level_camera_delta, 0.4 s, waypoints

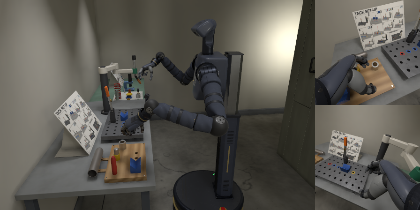R -103 409 1739, -9 87 -48, -99 -14 -8, 62, tips 15 8 124, 24 85 125, 6 85 125, -10 40 66, -21 39 60. L -138 544 1093, 2 89 45, 100 -5 6, 68, tips 15 -5 125, 24 -88 125, 7 -88 126, -10 -40 66, -21 -39 60. Base. Camera 1495, -1 34 94, 100 3 0

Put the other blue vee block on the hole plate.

R500500500500500500501t500499500i500500500m500500500r500500501l500500499 L519531341499501518501t500500500i500500500m500501500r500500499l500500500 B500500500
